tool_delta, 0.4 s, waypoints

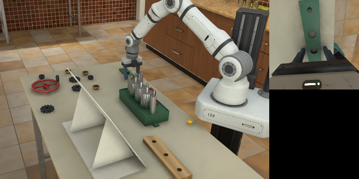R 10 762 1615, 0 100 0, 91 0 41, 65. Base. Camera 776, 2 47 89, 100 -4 0

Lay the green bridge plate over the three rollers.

R500500500500500499473 B500500500
